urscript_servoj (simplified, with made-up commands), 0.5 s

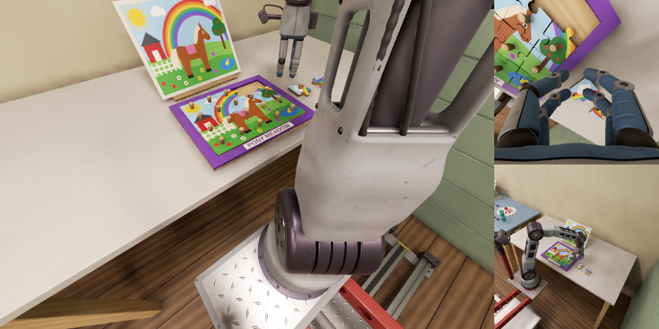R joints 37 9 107 0 64 7, 679 -275 76, 0 0 -100, 72 -70 0, 20, tips 18 -18 147, 18 18 146, -18 18 147, -18 -17 147. Torso joints 124. Base. Camera 302 146 328, 49 -36 -79, -59 -81 0
servoj([0.6434, 0.1529, 1.8754, 0.0035, 1.1138, 0.1262])
rq_move(214)
set_thumb([0.018, -0.018, 0.147])
set_index([0.018, 0.018, 0.146])
set_middle([-0.018, 0.018, 0.147])
set_ring([-0.018, -0.017, 0.147])
set_torso([0.124])
set_base([0.000, 0.000, 0.0000])

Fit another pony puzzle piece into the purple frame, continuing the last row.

servoj([0.8707, 0.2480, 1.7480, 0.0014, 1.1478, 0.5130])
set_ring([-0.018, -0.018, 0.147])
